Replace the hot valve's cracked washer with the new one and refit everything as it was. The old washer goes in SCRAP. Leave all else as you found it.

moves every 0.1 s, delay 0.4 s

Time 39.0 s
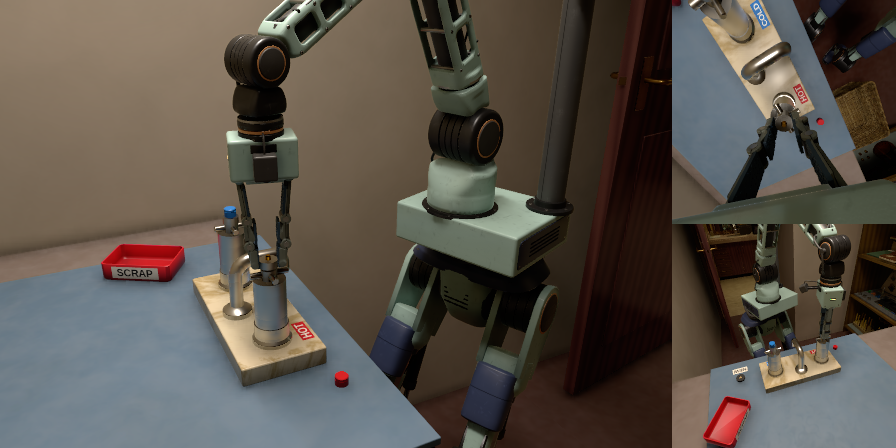C522 R472594452499600500595501530026e533486503

R500498500500445499500
R500498500500445499500
R500498500500448499500
R500498500500468499500
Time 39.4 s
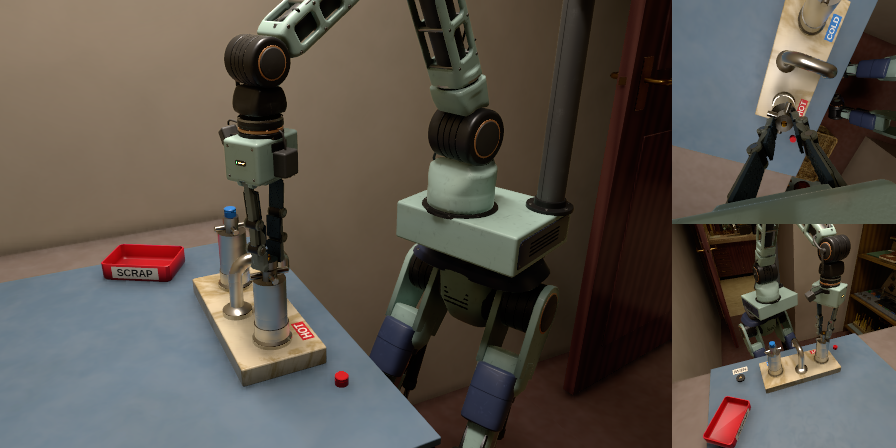C522 R472594452499600500542500591026e531486505

R500498500500489499500
hold
hold
R500498500500500500513
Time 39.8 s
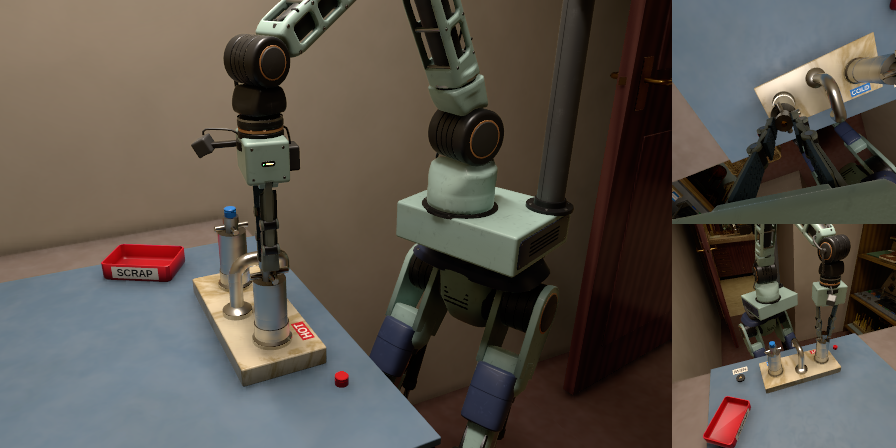C522 R472594452499600500463500593026e529486507

hold
hold
hold
R501501500500504499500
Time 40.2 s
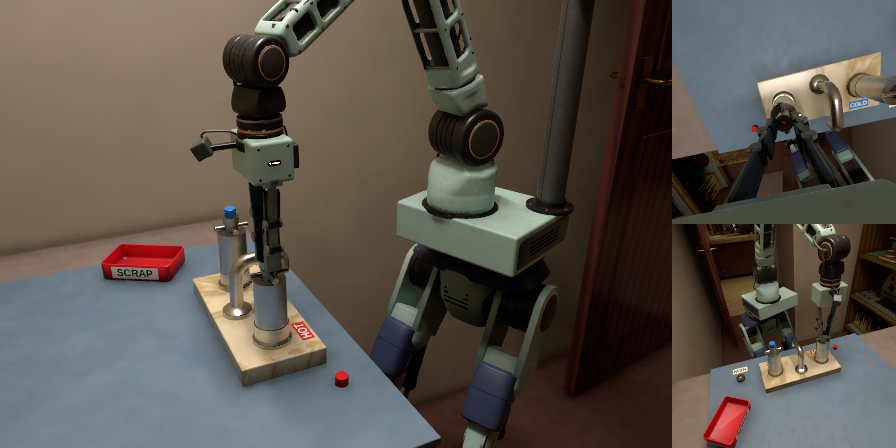C522 R472594452500600500454500589026e529486508

R501500500500522500500
R500500501501541500500
R500501501501550500500
R500501500500552500500
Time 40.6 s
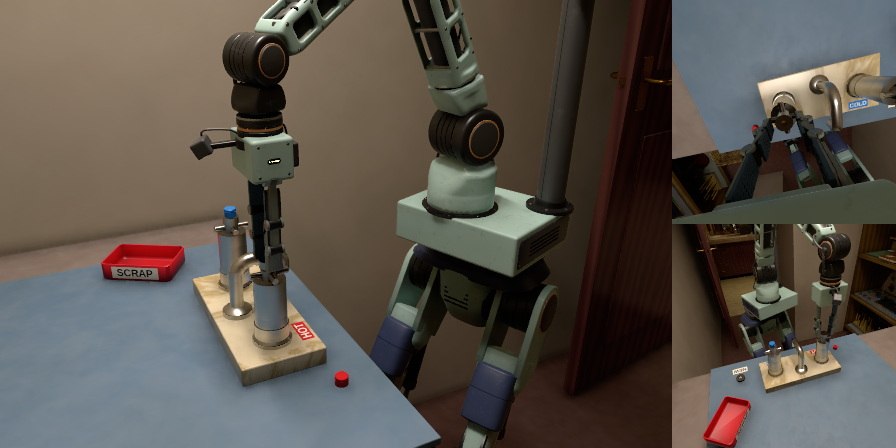C522 R472594452500600500454500589039e529486508

R500500500500552500500
R500500500501551500500
R500501500501551500500
R500501500501551501500
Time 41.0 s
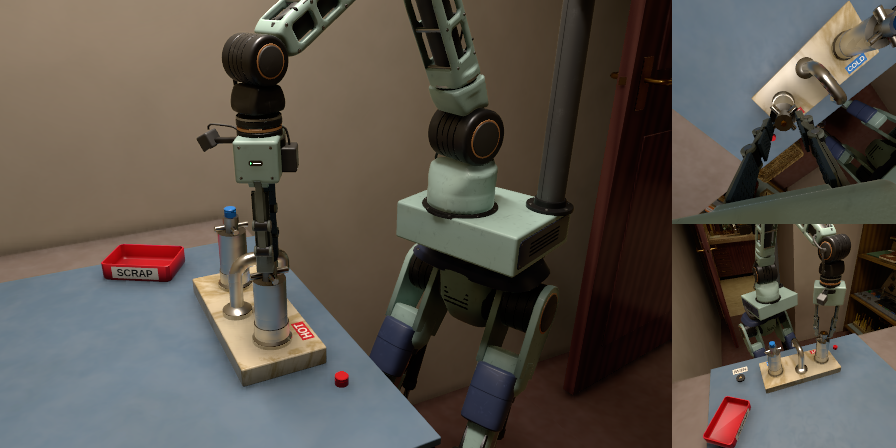C522 R472594452500600500514500599039e530486506

R500500500501552501500
R500500500500552500500
R500500500500552500500
R500500501501551500500
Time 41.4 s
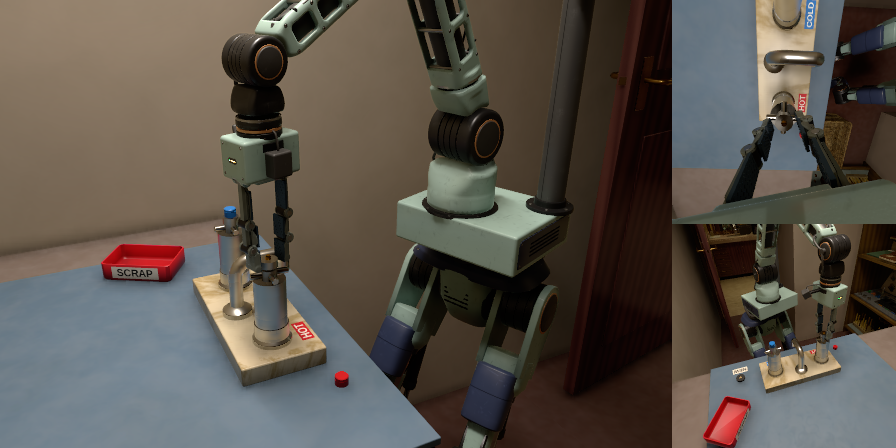C522 R472594452500600500579500561039e531486504

R500501500501551500500
R500501500500552500500
R500500500500552501500
R500500500501548501500
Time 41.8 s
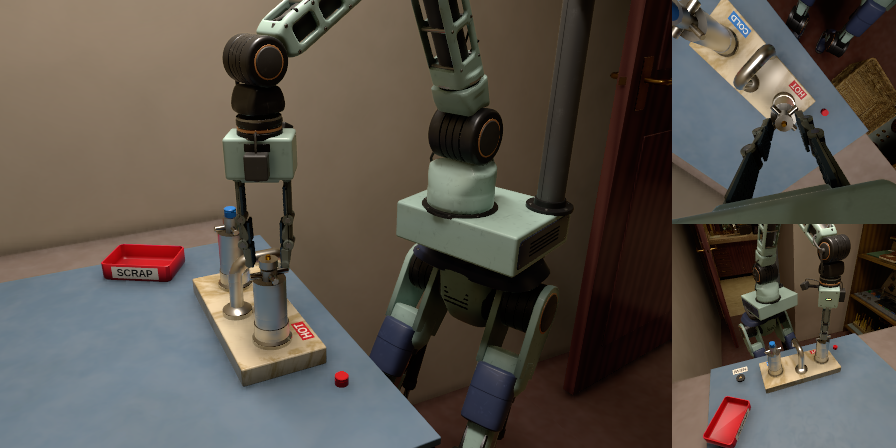C522 R472594452500600500600500496039e533486502

R500500500501530500500
hold
R500500500
R500500500499500500495
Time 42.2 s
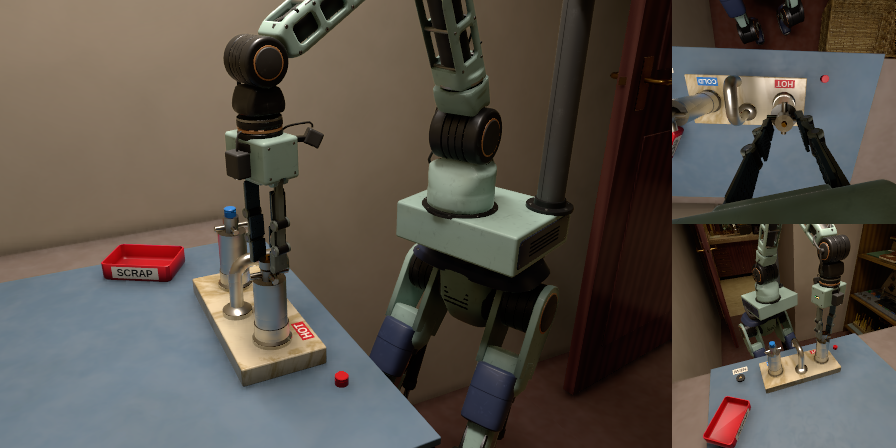C522 R473594452500600500561500421039e535486500

hold
hold
hold
R500500500500499500465
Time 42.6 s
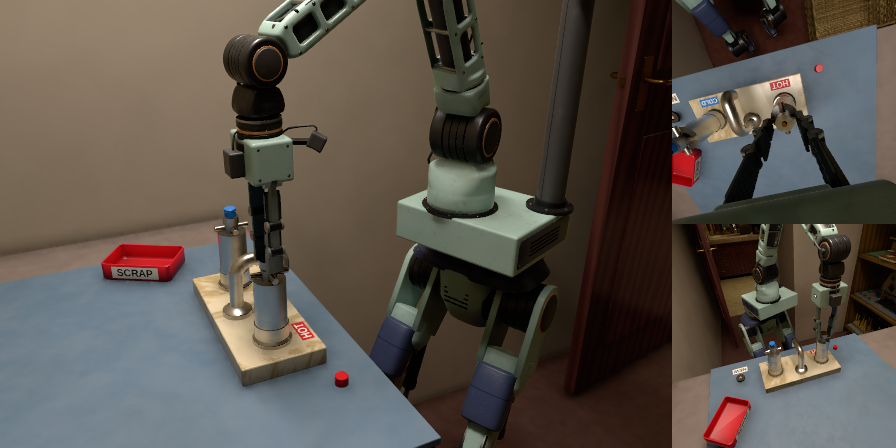C522 R472594452500600500546500411039e536487499

hold
hold
R500500500
hold
